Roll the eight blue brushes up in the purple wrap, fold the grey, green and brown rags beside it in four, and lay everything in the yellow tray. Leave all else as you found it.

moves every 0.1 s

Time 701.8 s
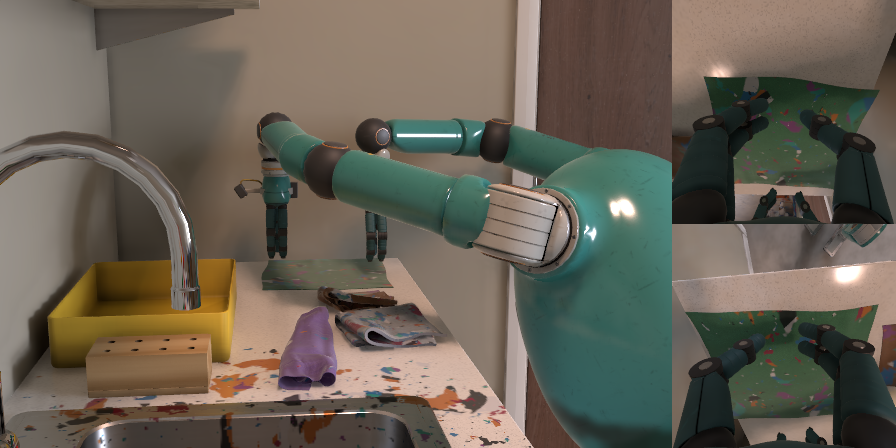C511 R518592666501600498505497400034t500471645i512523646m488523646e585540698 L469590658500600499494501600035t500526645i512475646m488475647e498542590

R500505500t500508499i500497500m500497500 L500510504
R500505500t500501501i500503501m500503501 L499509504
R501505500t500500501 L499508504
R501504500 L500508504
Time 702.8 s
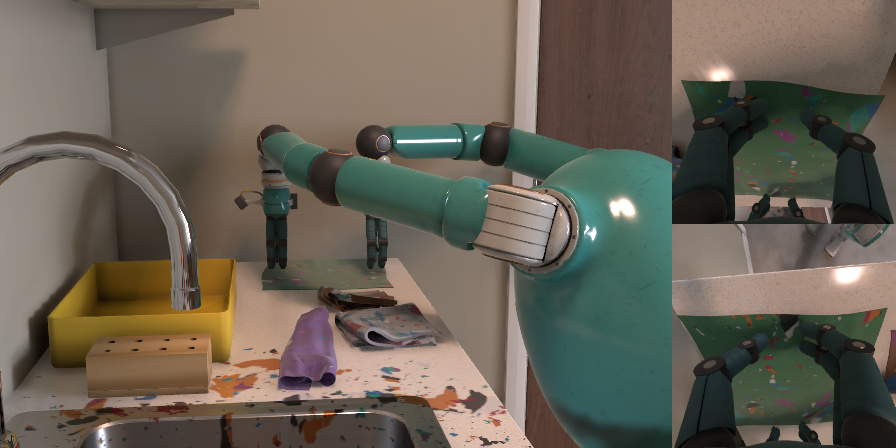C511 R519595666501600498505498400034t500474645i512525647m488525647e585542698 L469596661500600499494501600035t500526645i512475646m488475647e499545594

hold
R500501500 L500502500
R500503499 L500504500
R500505499501500500500 L500506501
R499505499 L500506501
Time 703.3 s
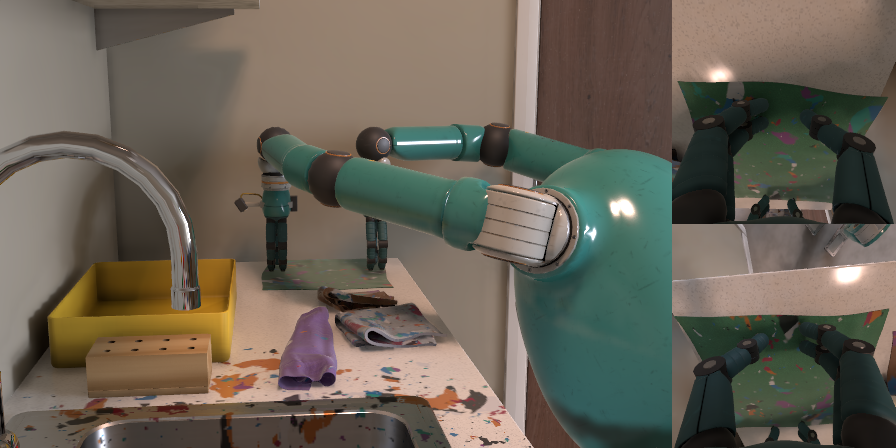C511 R519596665501600498505498400034t500474645i512525647m488525647e585542698 L469597661500600499494501600035t500526645i512475646m488475647e499546594

R499504500e499499499 L500506500
R500504500e501497500 L500505500
Re501497500
hold
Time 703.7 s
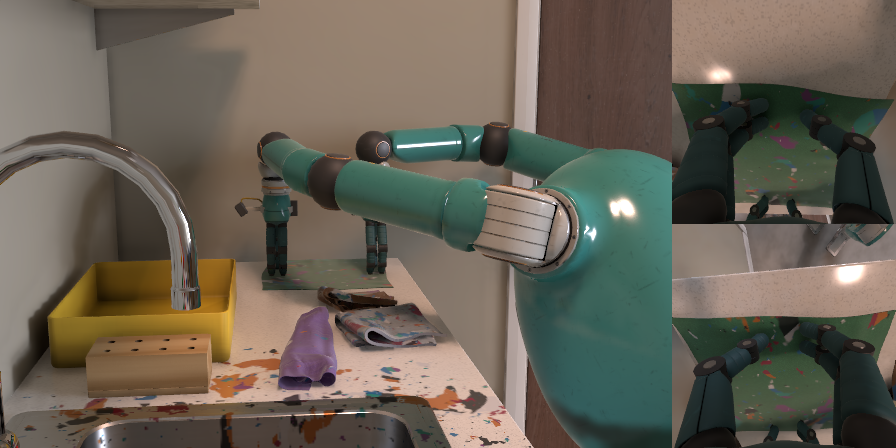C511 R518598665501600498505498400034t500474645i512525647m488525647e585542698 L469599661500600499494501600035t500526645i512475646m488475647e499547594

hold
hold
hold
R500501500 L500501500
R500502500 L500502500
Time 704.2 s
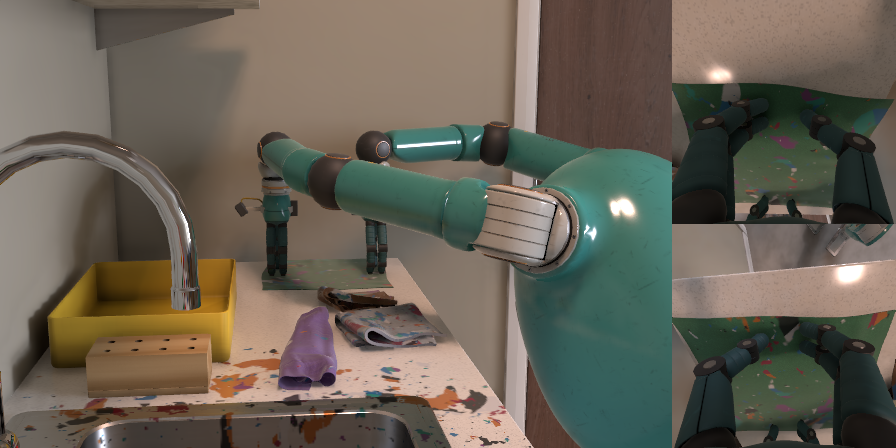C511 R518598665501600498505498400034t500474645i512525647m488525647e585541698 L469599661500600499494501600035t500526645i512475646m488475647e499547594

R500503500 L500503500
R500503500 L500503500
R500504500 L500504500
R500503500500500500500t500499500
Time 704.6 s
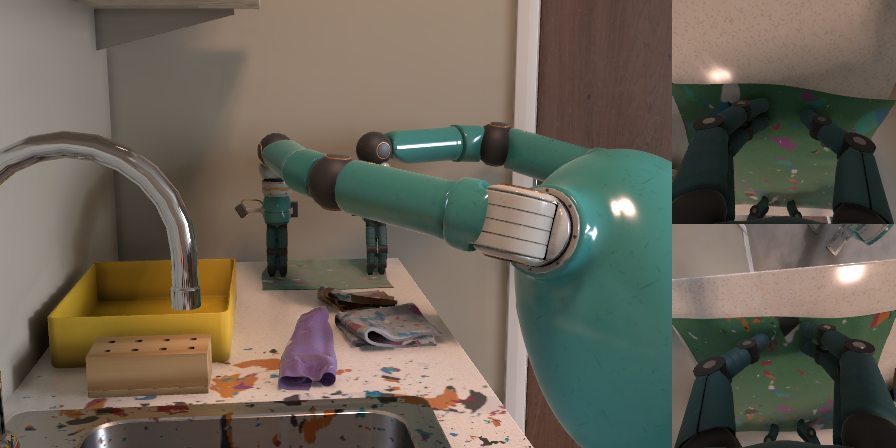C511 R518598665500600499505499400033t500474645i512525647m488525647e585542698 L469600661500600499494501600034t500527645i512475646m488475646e499548593

Lt500499500
R500503500m500499500 Lt500500501
Rt500505499i500496499m500496499 L500503500t500496499i500503499m500503499
Rt500510497i500492498m500492498 Lt500492498i500506499m500507499
Rt500514496i500489497m500489497 Lt500489497i500508498m500508498
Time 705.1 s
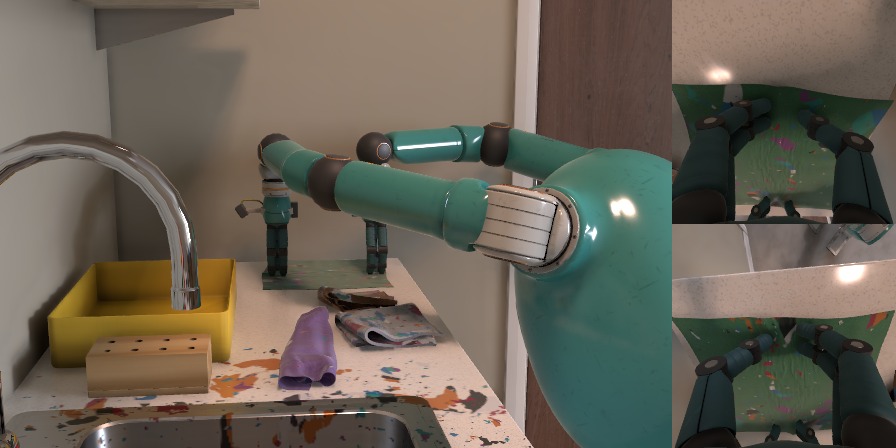C511 R518599665500600499505499400022t500481643i512520645m488520645e585542698 L469600661500600499494501600025t500521644i512479645m488479646e499548593

Rt500512496i500490497m500490497 Lt500490497i500508498m500508498
Rt500507499i500494499m500493499 Lt500493498i500506499m500506499
R500501500t500501501i500498501m500498500 Lt500498500i500503500m500503500
R500502500t500497503i500501502m500501502 L500502500t500502502i500500501m500500501
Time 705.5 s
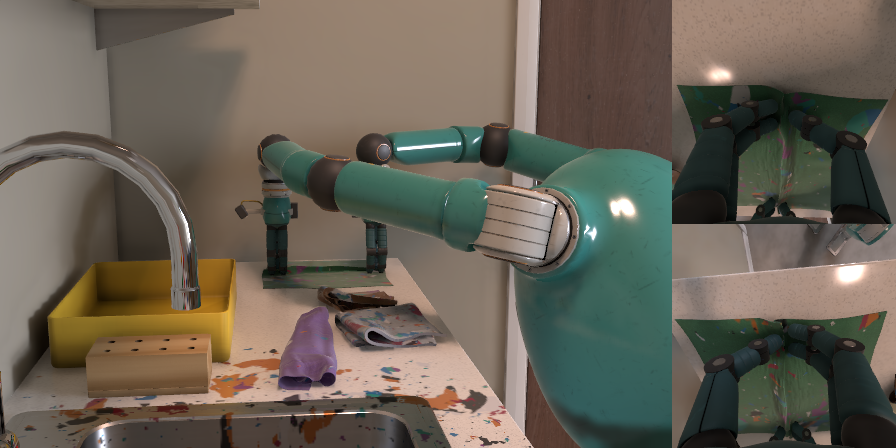C511 R518599665500600499505499400006t500489642i512512644m488512644e585542698 L469601661500600499494501600012t500514642i512486644m488486644e499548593

Lt500503502
Rt500496502i500502502 Lt500503502i500498502m500498502
L500503501t500503502
Rt500496502m500502501 Lt500503502
Ri500503501m500502501
Rt500496502i500504501m500503501 Lt500504501i500497501m500497501
Rt500493502i500506501m500506501 Lt500505501i500495501m500495501
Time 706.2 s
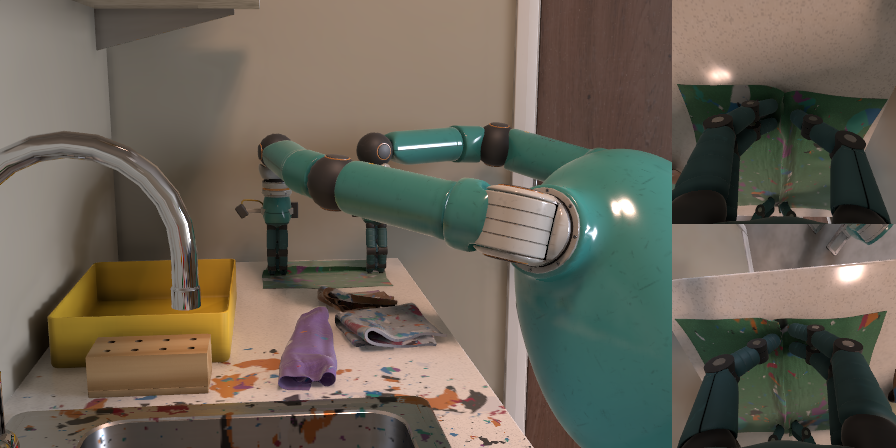C511 R518599665500600499505499400009t500487643i512513645m488513645e585542698 L469600661500600499494501600014t500516644i512485645m488485645e499548593

Rt500492502i500507501m500507501 L499503500t500506501i500494501m500494501
Rt500492502i500507501m500507501 Lt500506501i500494501m500494501
Rt500492503i500506502m500506502 Lt500505501i500495501m500494501
R500503501i500503502 Lt500503501i500497501m500498501
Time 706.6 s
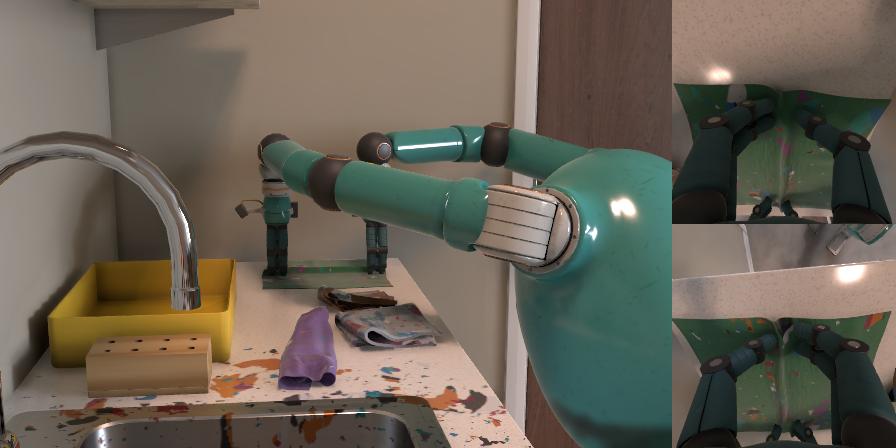C511 R518599665500600499505499400020t500482644i512519646m488519646e585542698 L469600661500600499494501600023t500521644i512481646m488481646e499548593

Rt500496502i500503501m500502501 Lt500497500i500502500m500502500
Rt500502499i500498499m500497499 Lt500492498i500506499m500507499
R499503501t500506498i500495498m500494498 Lt500487496i500510497m500510497
Rt500507498i500494499m500494498 L500502501t500488496i500509497m500510497
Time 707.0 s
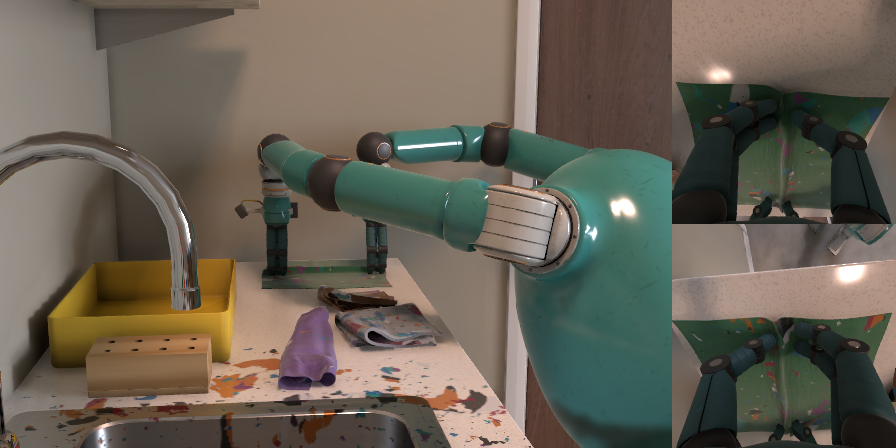C511 R518599665500600499505499400018t500483644i512518645m488518646e585542698 L469600661500600499494501600011t500514643i512486644m488486645e499548593

R500502500t500510497i500492498m500492498 L500502501t500493498i500506499m500506499
R501502500t500509497i500493498m500492498 Lt500500501i500501501m500502501
R500502500t500504499i500496499m500495499 L500501500t500503502i500499502m500499501
R500502500t500499502i500499501m500499501 L500503500t500503503i500498502m500498502
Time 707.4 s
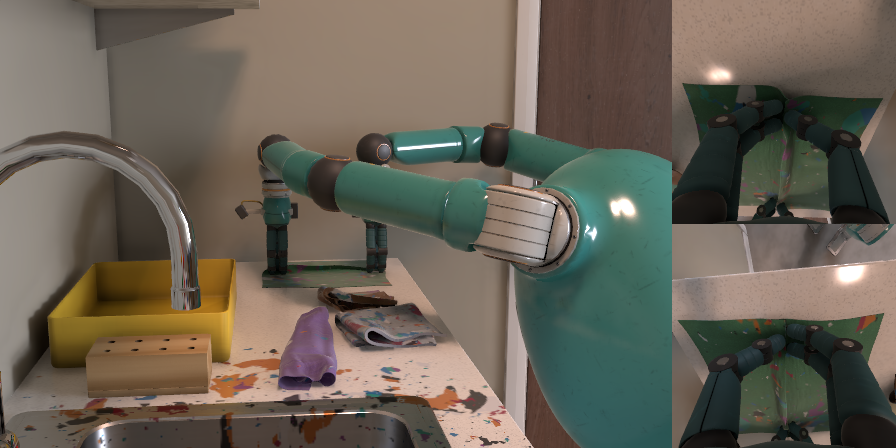C511 R518599665500600499505499400000t500493641i512511644m488510644e585542698 L469601661500600499494501600002t500510642i512490644m488490644e499548593

R500502500t500497502i500501501m500501501 Lt500503502
R500503500t500497502i500502502m500502502 Lt500503502i500497502
Rt500497502
Rt500496502i500503502m500503502
Rt500495502i500504502 L499503500t500504502m500497502
Rt500493502i500505502m500505502 Lt500506502i500495502m500495502
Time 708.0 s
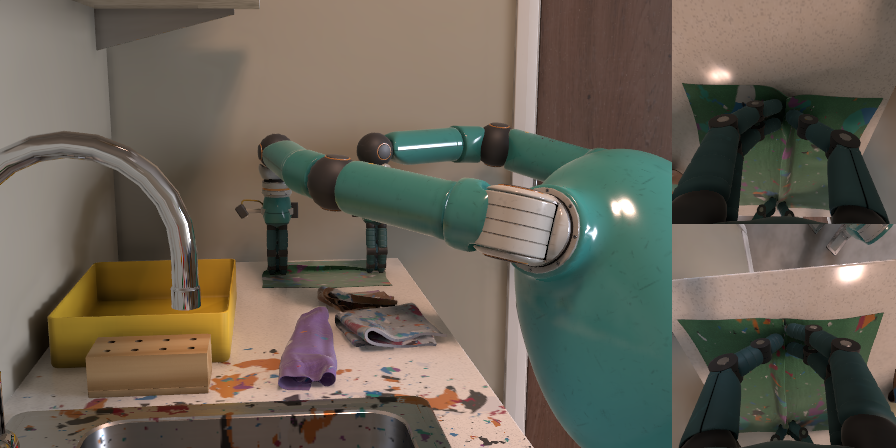C511 R518599665500600499505499400003t500490643i512511645m488510645e585542698 L469600661500600499494501600005t500511644i512489645m488490645e499548593

R499503501t500492503i500506502m500506502 Lt500507502i500494502m500494502
Rm500506502 Li500494501m500493501
Rt500493502i500505501m500506501 Lt500506501i500494501m500493501
R500503500t500494502i500503501m500504501 Lt500504501m500496501
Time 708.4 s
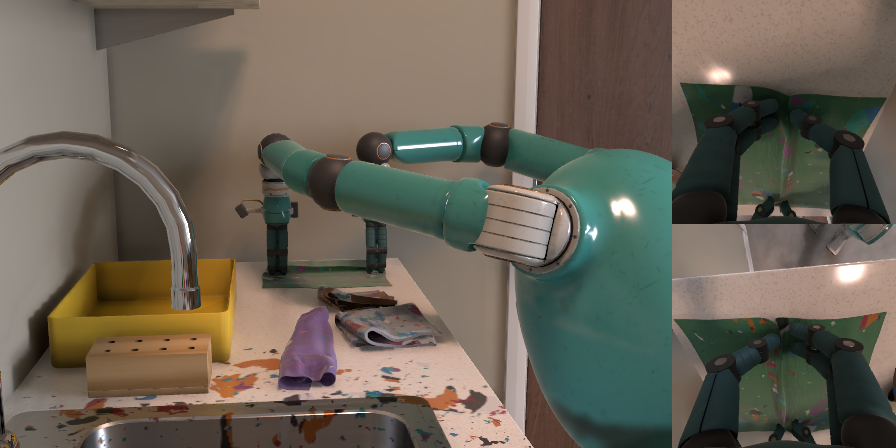C511 R518599665500600499505499400011t500486644i512515646m488514646e585542698 L469600661500600499494501600014t500516644i512485646m488485646e499548593

Rt500494502i500503501m500504501 Lt500504502
Rt500496502m500502501 L499503500t500499500i500500501m500500501
Rt500501500i500499500m500498500 Lt500494498i500505499m500504499
R500503501t500505499i500496499m500495499 Lt500490496i500509497m500508497
Rt500506498i500495499m500495498 Li500507498m500507498
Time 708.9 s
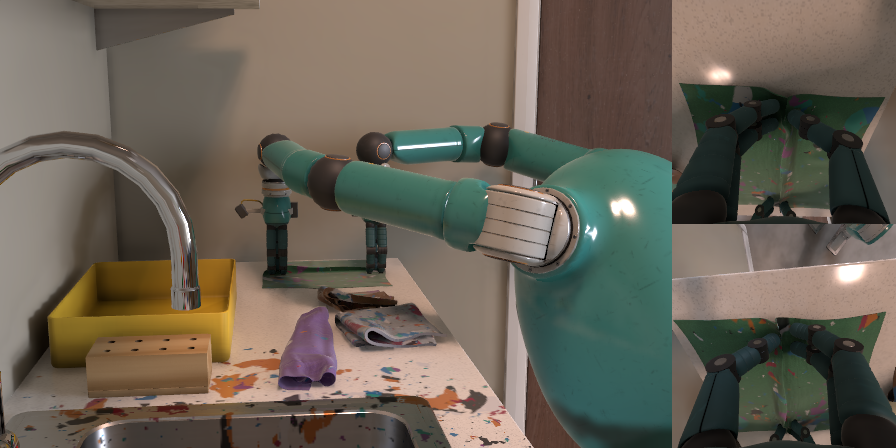C511 R518599665500600499505499400009t500488644i512514646m488513646e585542698 L469600661500600499494501600005t500511643i512489645m488488645e499548593

Rt500506498i500495499m500495498 Lt500494498i500505499m500505499
Rt500505498i500496499m500496499
R500502500t500502500i500498500 L500502500t500499500i500501500m500501500
Rt500500501i500500501m500500501 L500503500t500501502i500500501m500500501
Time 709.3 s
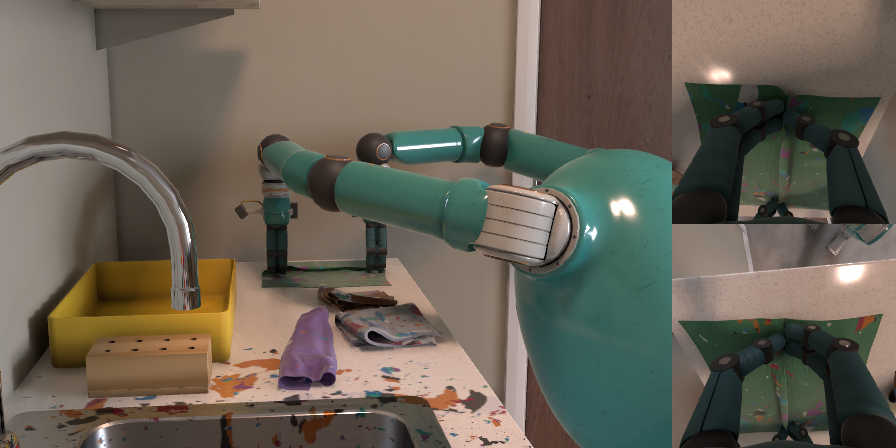C511 R518599665500600499505499400000t500493643i512509644m488508644e585542698 L469601661500600499494501600000t500508642i512492644m488492644e499548593

R500503500t500498501i500501501m500501501 Lt500502502i500499501m500498501
Rt500498501 Lt500503502i500498502
Rt500498501m500501501 Li500498501m500498501
Rt500497501i500502501m500502501
Rt500495503i500504502m500504502 Lt500505502i500496502m500496502
Rt500500501i500501501m500500501 Lt500501501i500499501m500499501
Rt500505498i500497499m500497499 Lt500497499i500502500m500502500
R500503501t500508497i500494498m500494498 Lt500493497i500505498m500504498
Rt500508497i500493498m500493498 L500503500t500492497i500506498m500506498
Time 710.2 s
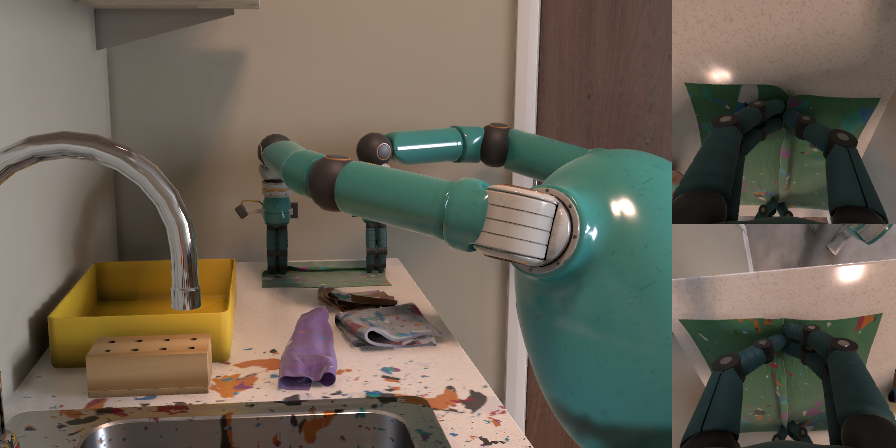C511 R518599665500600499505499400000t500494643i512509645m488507645e585542698 L469600661500600499494501600000t500508643i512492645m488492645e499548593

Rt500509496i500492497m500493497 Lt500490495i500508497m500507497
Rt500509496i500492497m500493497
R500503500t500509496i500493498m500492497 Lt500490496i500509497m500506498
hold
L499503501m500506498
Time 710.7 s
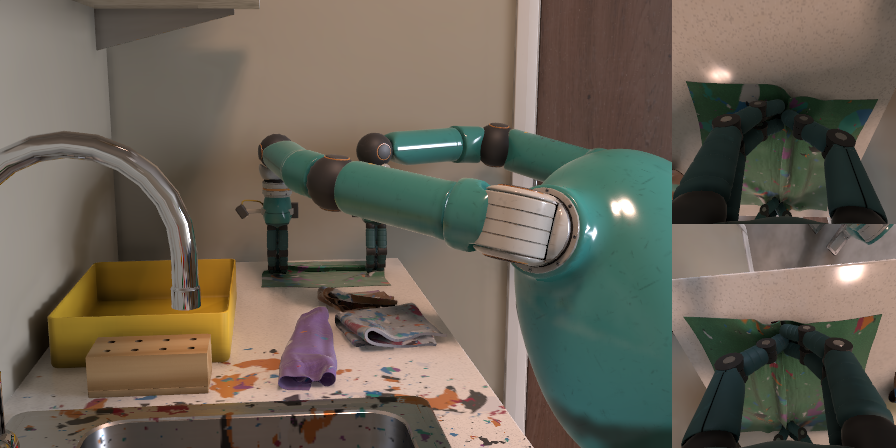C511 R518599665500600499505499400000t500496642i512504644m488506645e585542698 L469600661500600499494501600000t500506643i512493645m488493644e498548593

Rt500509496i500494498m500491497 Lt500490495m500507497
Li500510496
Rt500510495
Rm500490496
Ri500494497
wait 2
R500500501501500500500 L499500500
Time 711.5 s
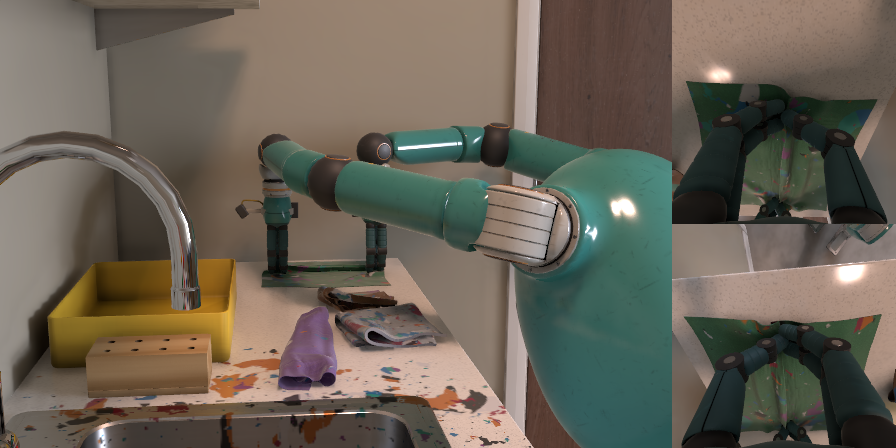C511 R518599665500600499505499400000t500496643i512503644m488505645e585542698 L469600661500600499494501600000t500505643i512493645m488493644e499548593

R500497501 L499497500501501499500
R500493500502500500500t500510495 L499493500502501499500
R500490499503500500500 L500489499502500500500m500508497
R500488499503500500500 L500487499503500500500
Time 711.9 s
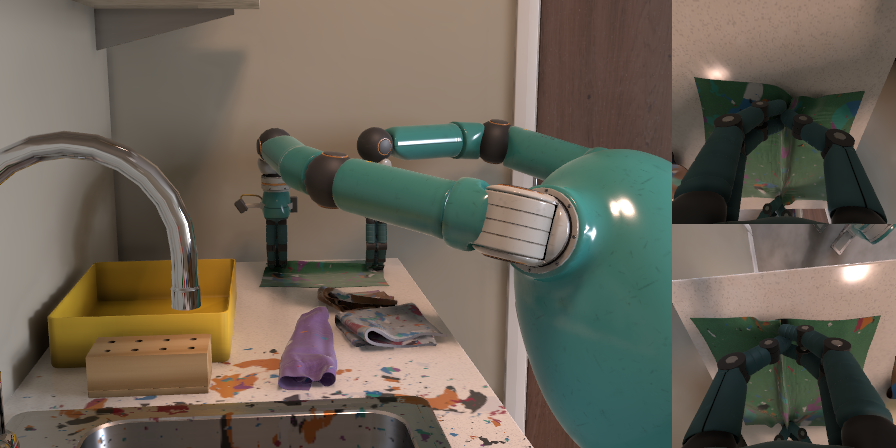C511 R518595665500600503505503400000t500499641i512502644m488502644e585540697 L469597661500600502495498600000t500505643i512494645m488494645e498546592

R500488500502500500500 L500489499
R499490500502500500500 L500491500502500500500t500490495
R500493500 L500493501502500500500
R500497500501500500500 L500496500
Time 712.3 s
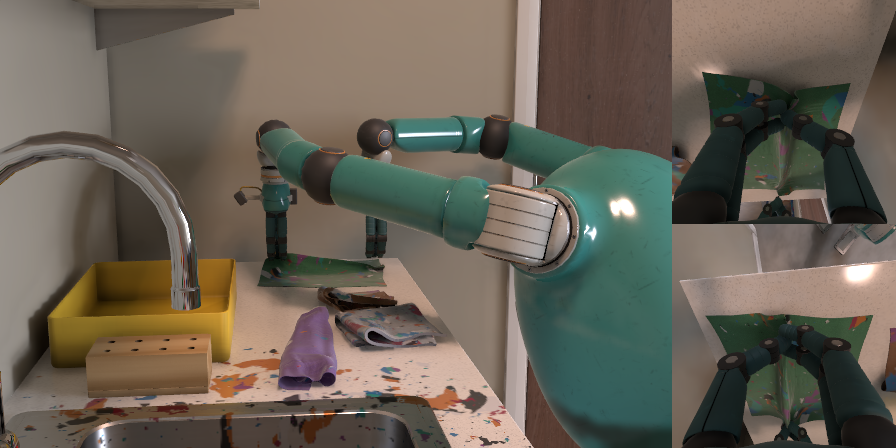C511 R518591665500600505505505400000t500500641i512503644m488502644e584538696 L469593661500600505495495600000t500505643i512495645m488494645e497544590

R500499500m500493497
L500500500
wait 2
R500500500i500494497 L500500500
hold
Rt500502498i500499499m500498498
R499500500499500500500t500487502i500512502m500512501
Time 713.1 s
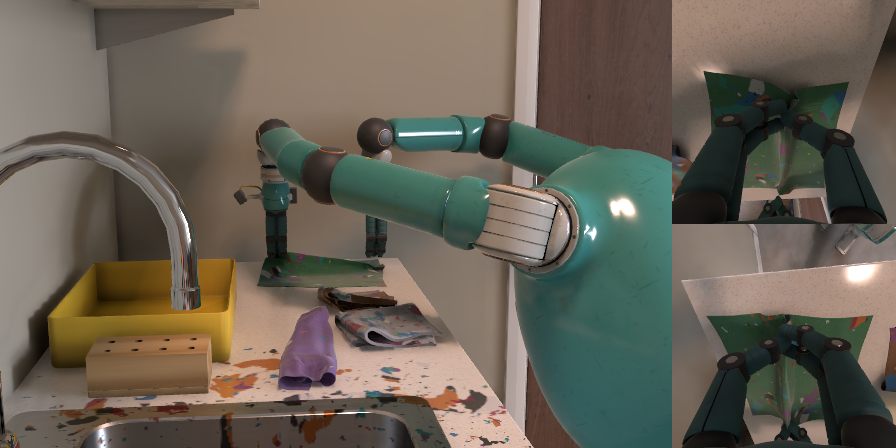C511 R518591665500600505505505400000t500499641i512503644m488502644e584537696 L469593661500600505495495600000t500505643i512495645m488494645e497544589

R498501499t500474504i500523503m500523503
R498501499498500500500t500472504i500524503m500520503
R498501499498500500500m500517501
R498501500498500500500
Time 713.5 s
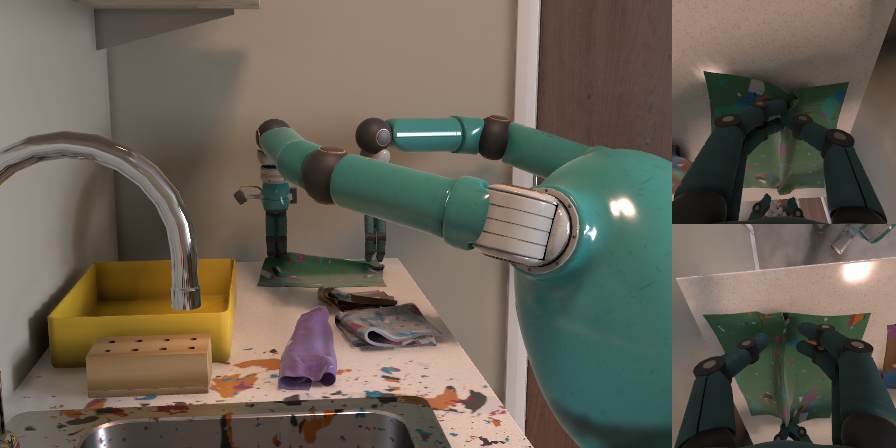C511 R518591665500600503505503400035t500472645i512526647m488523647e584538696 L469593661500600505495495600000t500505643i512495645m488494645e497544589

R498501499498500500500t500498500
R498501499498500500500
R498501499498500500500t500501500m500501500
R498501499498500500500m500499500
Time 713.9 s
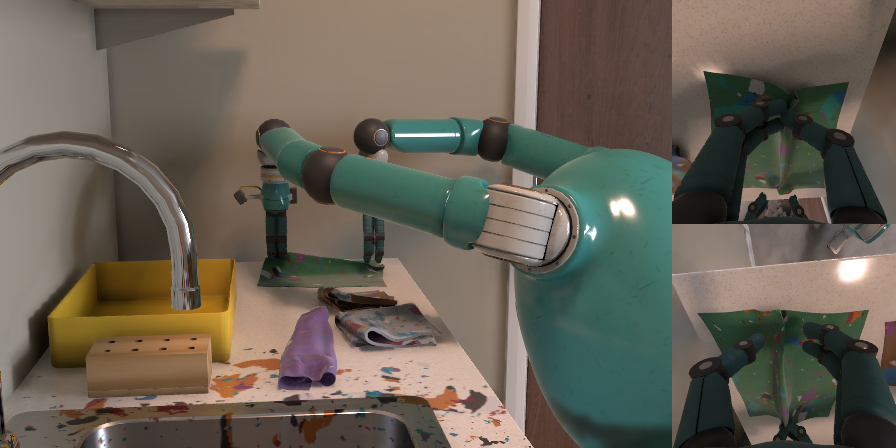C511 R517592665500600500505500400041t500470645i512528647m488529647e584539696 L469593661500600505495495600000t500505643i512495645m488494645e497544589

R498502499m500499500
R499504500
R500506500
R500508500
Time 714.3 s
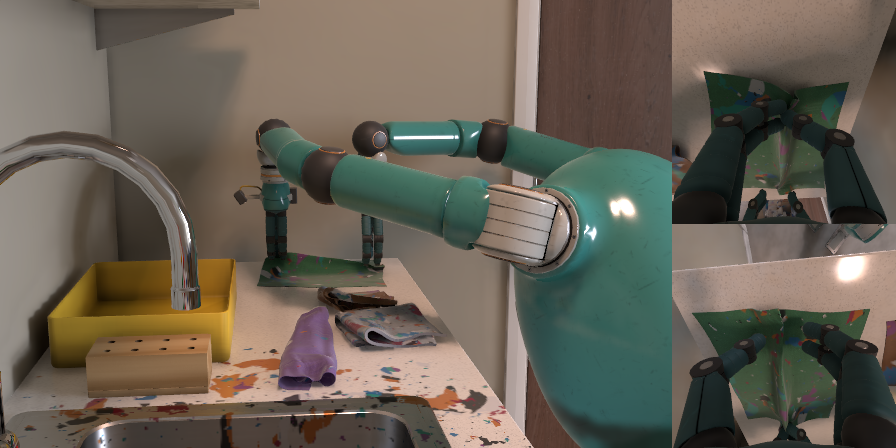C511 R516593664500600499505499400040t500471645i512528647m488528647e584540696 L469593661500600505495495600000t500505643i512495645m488494645e497544589

R500508500
R500508500
R500507500
R500506500
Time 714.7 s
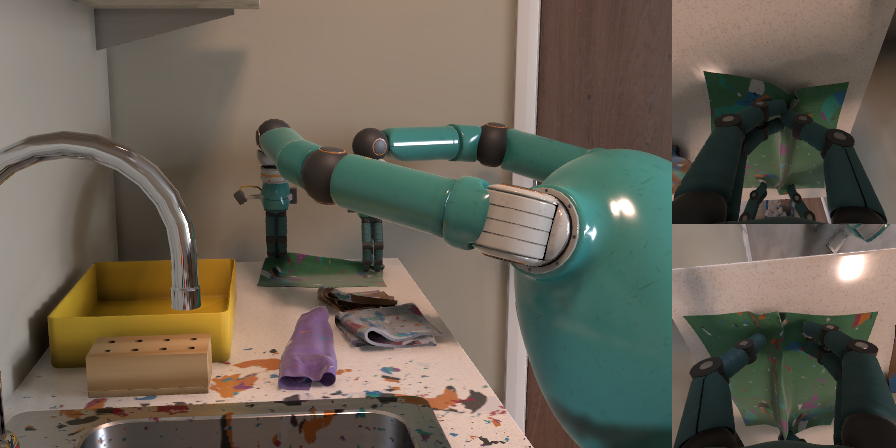C511 R516597664500600499505499400040t500471645i512528647m488528647e583542697 L469593661500600505495495600000t500505643i512495645m488494645e497544589

R500504500
hold
hold
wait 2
R500501500
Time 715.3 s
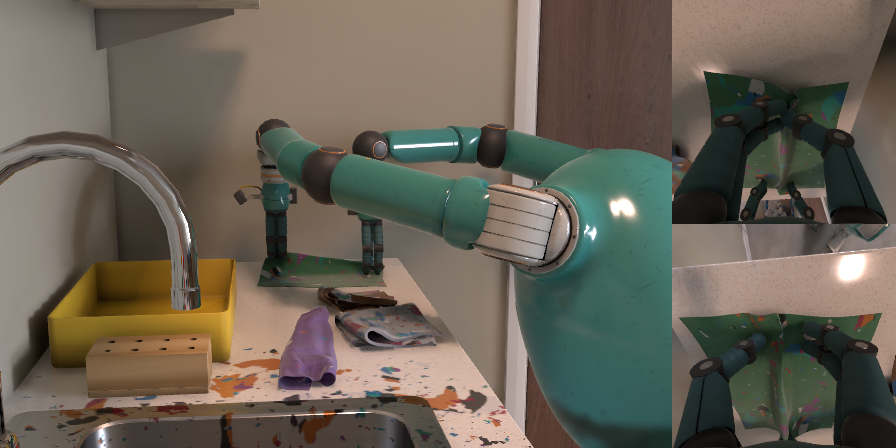C511 R516598664500600499505499400040t500471645i512528647m488528647e583543697 L469593661500600505495495600000t500505643i512495645m488494645e497544589

R500502500
R500503500
R500503500
R500503500
hold
Rt500501501i500498500m500499500
Rt500503500i500497500m500497500
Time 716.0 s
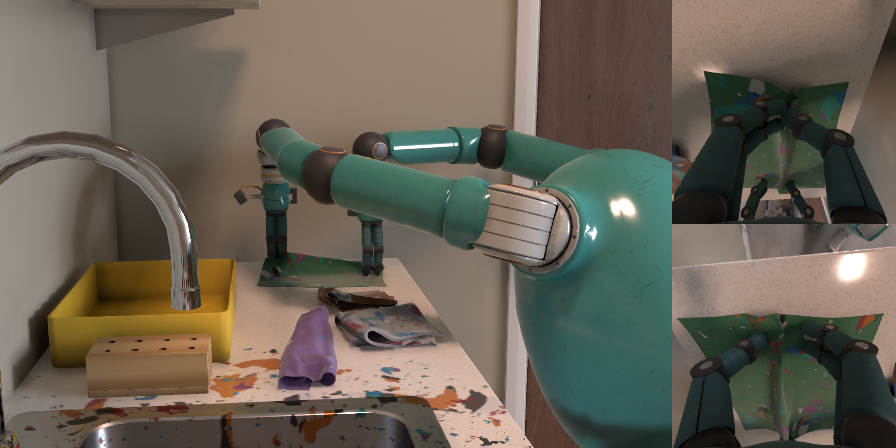C511 R516598664499600499505499400039t500471645i512528647m488527647e583543697 L469593661500600505495495600000t500505643i512495645m488494645e497544589

Rt500508499i500493499m500494499
Rt500511497i500491498m500491498
R500503500t500507499i500494499m500494499
Ri500496500
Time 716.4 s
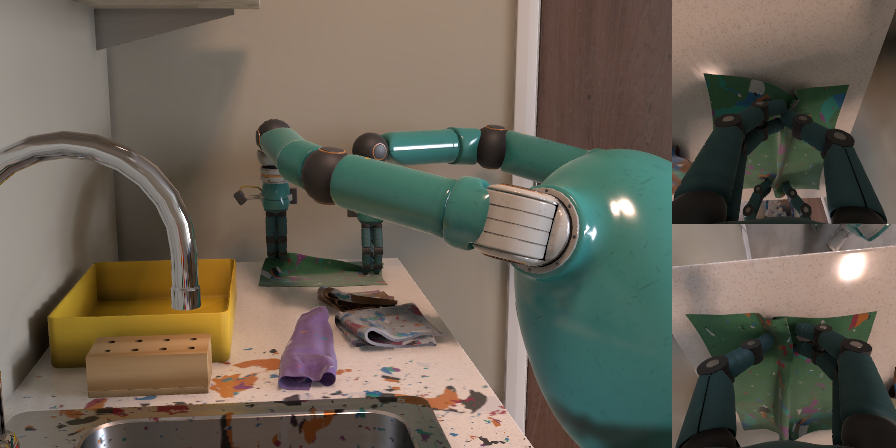C511 R516599664500600499505499400022t500481644i512520645m488520645e583543697 L469593661500600505495495600000t500505643i512495645m488494645e497544589

Rt500500501i500499501
R500503501t500499501
Rm500500501
Rt500498501i500501501
Rt500496501i500502501m500502501
R500503501t500495502i500504501m500504501
hold
Rt500494502i500505501m500505501
R500503500t500494501i500504501m500504500
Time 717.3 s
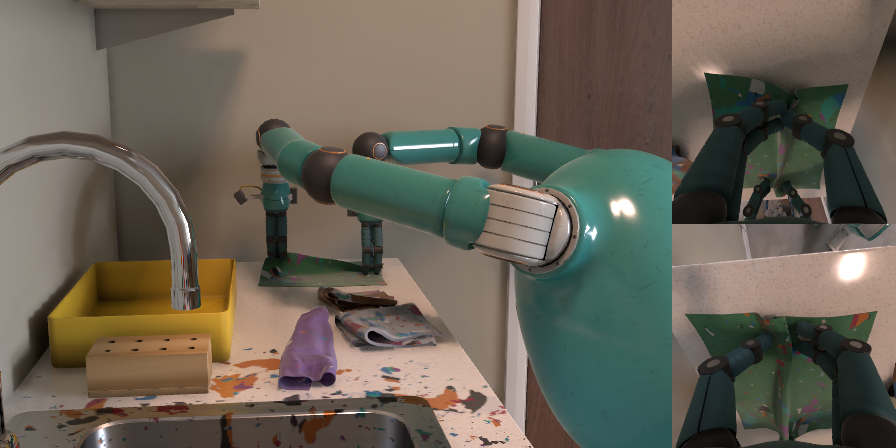C511 R516598664499600499505499400026t500479645i512522646m488522647e583543697 L469593661500600505495495600000t500505643i512495645m488494645e497544589

Rt500494501i500504501
R500503501i500502501m500501500
hold
Rt500503499i500497499m500497499
R501502501t500509498i500493498m500493498
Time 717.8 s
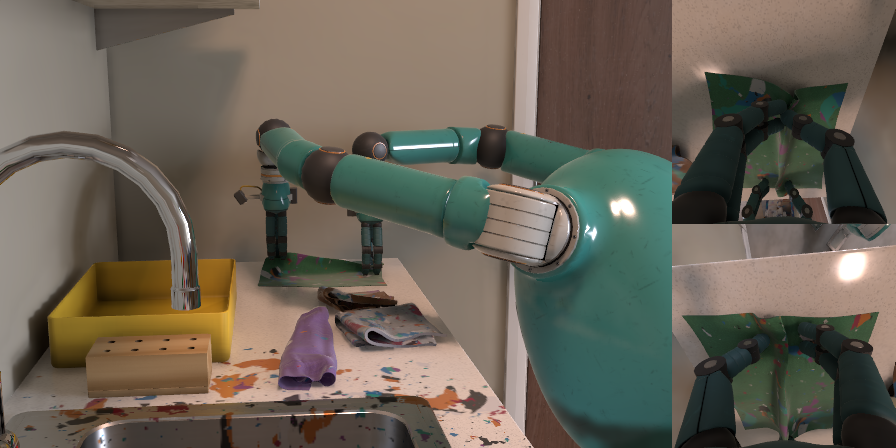C511 R516598664500600499505499400031t500476645i512523646m488524646e583543697 L469593661500600505495495600000t500505643i512495645m488494645e497544589

Rt500513496i500490497m500490497
R500502500t500514495i500490497m500489497
Rt500509497i500492498
R500501500t500502500i500497500m500497500
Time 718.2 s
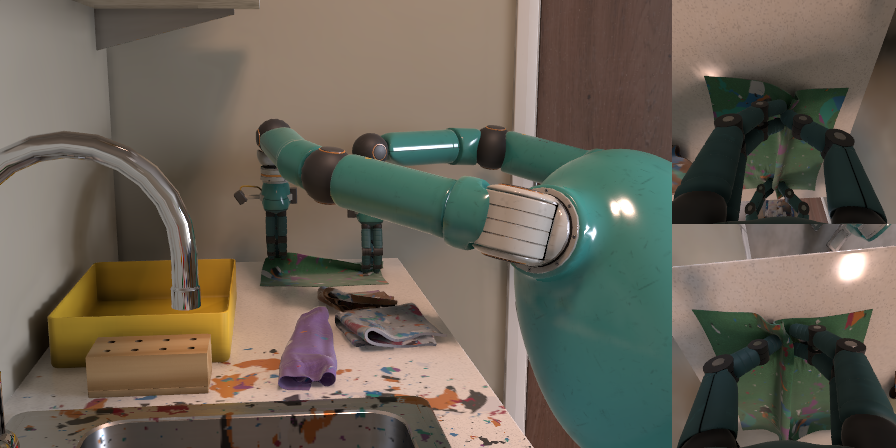C511 R516599664500600499505499400006t500490641i512513644m488513643e583543697 L469593661500600505495495600000t500505643i512495645m488494645e497544589

R500502500t500498502i500500501m500501501
Rt500497502i500501501m500503502
Rt500496502i500502502m500503502
R500503501t500496502m500503502
hold
Ri500503501m500503501
R500503500t500496502i500504502
Rt500495502i500505502m500504502
Rt500497502i500503502m500502502
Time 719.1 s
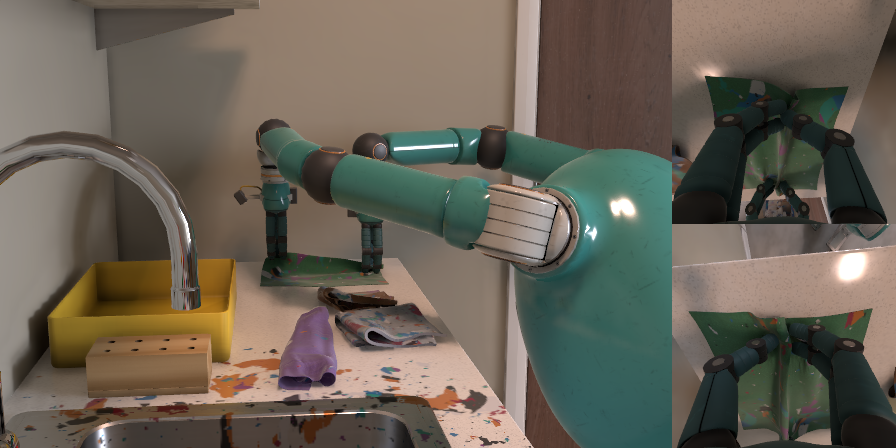C511 R516599664499600499505499400013t500485644i512514645m488515646e583543697 L469593661500600505495495600000t500505643i512495645m488494645e497544589

Rt500497502i500503502
R500503501t500498501i500502501m500501501
Rt500502500i500499500m500499500
Rt500507498i500495499m500495499
Rt500512495i500491497m500491497
R500502500t500513494i500490496m500489496
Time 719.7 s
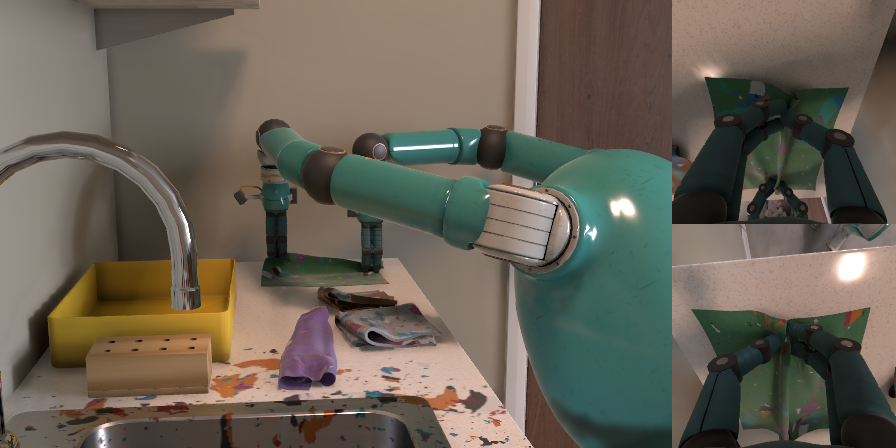C511 R516599664500600499505499400001t500491642i512511644m488509644e583543697 L469593661500600505495495600000t500505643i512495645m488494645e497544589

Rt500511495i500491497m500491497
R500502500t500508497
Rm500494498
Rt500507497i500493498m500495498
R500503501t500506498
Ri500494498
Rt500509496i500492497m500493497
Ri500491497
hold
R500502500
hold
hold
hold
R500503501
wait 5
R500499500501500499500 L500498500501500500500i500508497
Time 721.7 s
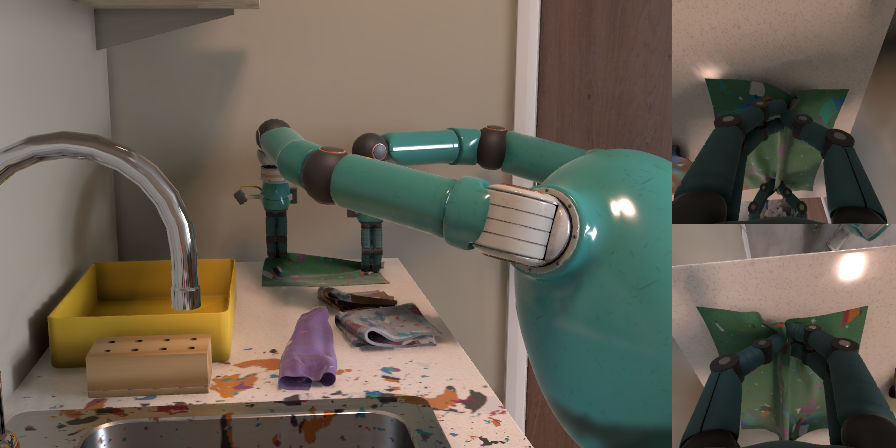C511 R516599664500600499505499400000t500493642i512510645m488508644e583543697 L469593661500600505495495600000t500505643i512495645m488494645e497544589

R501495500502500499500t500508497i500492498m500493498 L500496500502500500500t500491496i500507497m500507497
R500490500503499500500m500494498 L499494500502500500500t500492496
R500486500504499501500 L500492500503500500500i500507497
R500485500504500500500m500493497 L500491500503500500500m500506497
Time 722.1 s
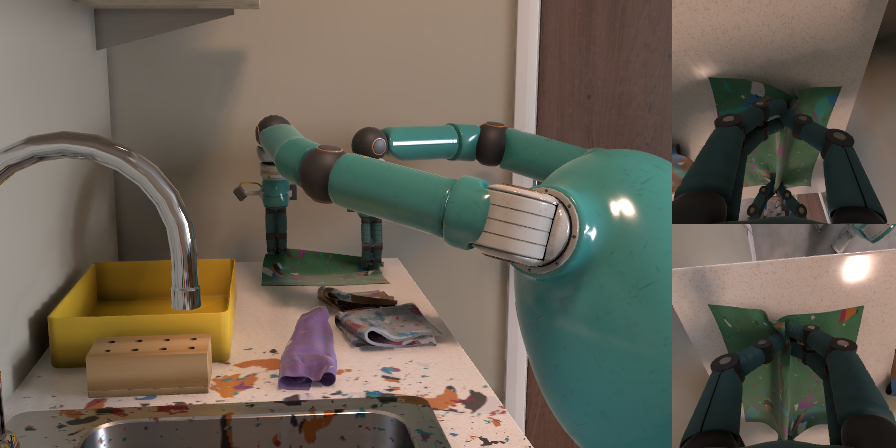C511 R516595665500600503506503400000t500492643i512509645m488508645e583541696 L469590661500600508495492600000t500505643i512495645m488494645e495543587

R500484500504500500500 L500491499503500501500m500506498
R500484500505500500500 L500491500504500501500t500492497
R501485500505500500500 L500490500504500500500
R501484500506500500500m500493498 L500489501504500500500
